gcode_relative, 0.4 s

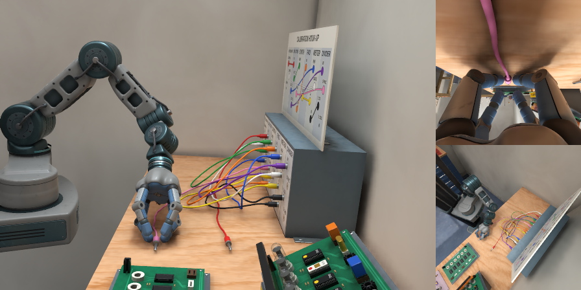R 325 -213 27, -23 -72 -66, 53 -66 54, 31, tips 0 -24 157, 25 0 157, 0 26 158, -26 0 158. Base. Camera 87 -1054 447, 40 89 -23, 92 -39 6

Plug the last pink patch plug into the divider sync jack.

G91 G1 X0.0 Y0.0 Z0.0 A0.0 B0.0 C0.0 S21.5
M100 (thumb) 0.0 4.5 0.4
M100 (index) -5.0 0.0 0.1
M100 (middle) 0.0 -5.7 -0.1
M100 (ring) 5.0 0.0 0.4
